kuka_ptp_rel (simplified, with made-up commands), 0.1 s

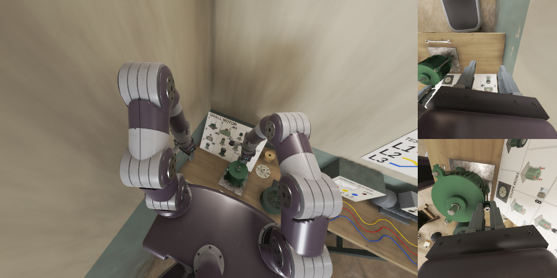R joints -25 42 25 90 0 22 104, 427 -19 191, 0 0 -100, 98 20 0, 16. L joints 18 5 30 130 0 15 -34, 284 264 298, 0 0 -100, 28 96 0, 50. Torso joints 903. Base. Camera 8 29 948, 52 21 -83, 38 -92 0

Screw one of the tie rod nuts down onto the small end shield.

R: PTP_REL {A1 -0.07, A2 -0.05, A3 0.07, A4 -0.07, A5 0.05, A6 0.04, A7 -12.36}
